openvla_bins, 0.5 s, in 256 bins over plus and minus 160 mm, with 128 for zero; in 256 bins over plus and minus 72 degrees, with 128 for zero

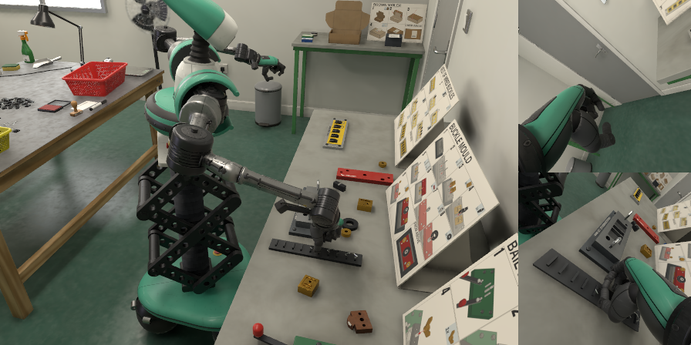R 154 200 1074, 0 89 45, 24 -44 87, 0, tips 18 40 106, 20 51 107, 6 43 72, -10 40 65, -22 39 59. L 80 -444 1922, 31 61 73, -88 47 -1, 14, tips 17 -27 106, 17 -67 108, 6 -44 74, -10 -40 66, -21 -39 60. Base. Camera 731, -1 -86 -51

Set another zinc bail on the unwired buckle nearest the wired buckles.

127 125 126 128 128 128 0 128 128 128 128 128 129 128 128 127 128 129 127 128 128 127 128 128 128 128 128 128 37 128 128 128 128 128 128 128 128 128 128 128 128 128 128 128 128 128 128
